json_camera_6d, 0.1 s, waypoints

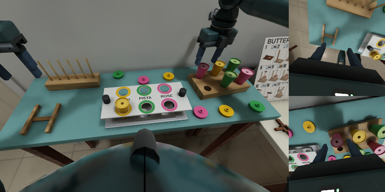R 246 -141 507, -1 64 77, 97 -17 15, 62. L -328 -60 338, -1 64 77, 99 -8 8, 68. Base. Head 0 50. Camera 418, 0 -64 -77
{"right": {"position": [0.246, -0.141, 0.507], "rotation": [-0.226, -0.747, 0.625, 0.974, -0.169, 0.150], "gripper": 0.062}, "left": {"position": [-0.328, -0.060, 0.338], "rotation": [-0.115, -0.762, 0.637, 0.993, -0.085, 0.078], "gripper": 0.068}, "base": [0.000, 0.000, 0.000], "head": [0.002, 0.873]}

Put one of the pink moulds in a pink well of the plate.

{"right": {"position": [0.245, -0.121, 0.530], "rotation": [-0.226, -0.747, 0.625, 0.974, -0.169, 0.151], "gripper": 0.062}, "left": {"position": [-0.328, -0.060, 0.338], "rotation": [-0.122, -0.759, 0.640, 0.993, -0.090, 0.082], "gripper": 0.068}, "base": [0.000, 0.001, 0.000], "head": [0.006, 0.871]}
